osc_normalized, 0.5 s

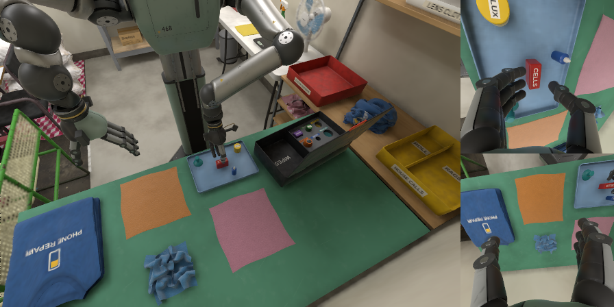R 515 -325 355, 0 0 -100, 0 100 0, 126, tips 0 -75 145, 23 74 147, 0 74 147, -23 74 147. L 442 24 72, 32 1 -95, 95 0 32, 38, tips 0 28 145, 23 -27 146, 0 -27 146, -23 -27 147. Base. Camera 955 -128 820, -55 21 -81, 35 94 0

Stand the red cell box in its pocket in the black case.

[0.000, -0.002, -0.001, 0.000, 0.000, 0.000, -1.00, 0.000, 0.000, 0.000, 0.000, 0.000, 0.000, 0.000, 0.000, 0.000, 0.000, 0.000, 0.000, 0.002, 0.021, -0.068, -0.011, 0.006, 0.013, 0.39, 0.000, 0.000, 0.000, 0.000, 0.000, 0.000, 0.000, 0.000, 0.000, 0.000, 0.000, 0.000, 0.000, 0.000, 0.000]
